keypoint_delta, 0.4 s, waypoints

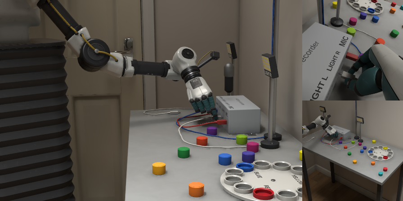R 198 340 1379, 38 92 0, 1 -1 -100, 1, tips 15 35 124, 16 58 125, 7 45 63, -10 43 56, -22 42 51. Base. Camera 1202, -1 20 98, 100 3 0

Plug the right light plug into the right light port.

R501500500501500496501500505t504521492i504478491m500499500r500500500l500500500 B500500500
